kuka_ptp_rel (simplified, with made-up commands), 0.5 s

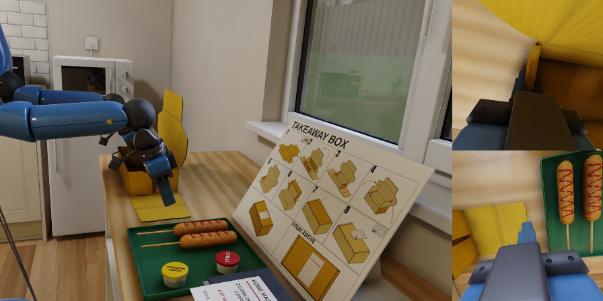R joints 9 10 87 3 -77 -10, 564 -278 57, 34 1 -94, 3 -100 0, 0. L joints -10 7 82 -5 -63 11, 571 150 26, 45 0 -89, 1 -100 0, 14. Torso joints 757. Base. Camera 373 -1097 417, 37 89 -26, 93 -36 7

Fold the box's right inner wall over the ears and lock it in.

R: PTP_REL {A1 1.40, A2 0.65, A3 -5.55, A4 0.46, A5 4.84, A6 -0.64}
R: GRIP(0.1)
L: PTP_REL {A1 0.00, A2 0.04, A3 -0.06, A4 0.00, A5 0.01, A6 0.01}
L: GRIP(9.4)
